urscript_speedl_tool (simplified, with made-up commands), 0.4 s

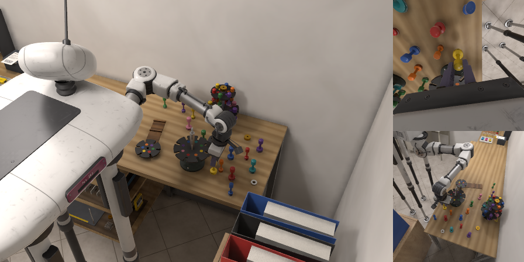R 74 1142 1058, -13 99 6, -39 0 -92, 21. Base. Camera 1256, 0 68 73, 100 0 0

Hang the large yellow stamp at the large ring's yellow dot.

speedl(in_tool([-0.052, -0.117, 0.005, -0.01, 0.06, 0.00]), a=5)
rq_move(232)
set_base([0.000, 0.000, 0.000])
